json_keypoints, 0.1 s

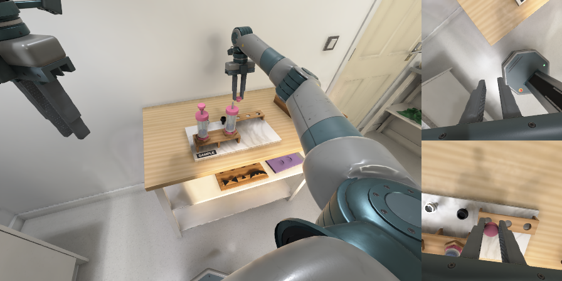R 695 -548 1029, -13 3 -99, -24 -97 0, 28. L 488 64 1239, 0 0 -100, -68 -73 0, 24. Base. Camera 126 -44 1461, 61 -37 -70, -52 -86 0
{"right": {"points": [710.6, -552.0, 1148.3, 700.6, -525.1, 1029.4, 689.4, -571.3, 1029.4]}, "left": {"points": [487.6, 64.5, 1358.6, 472.4, 47.8, 1238.6, 502.7, 80.2, 1238.5]}, "base": [0.0, 0.0, 0.000]}

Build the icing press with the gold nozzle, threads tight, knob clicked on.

{"right": {"points": [686.3, -524.9, 1197.3, 674.3, -501.9, 1078.6, 665.3, -539.0, 1078.5]}, "left": {"points": [487.3, 64.4, 1359.0, 472.1, 47.7, 1239.1, 502.5, 80.1, 1239.0]}}
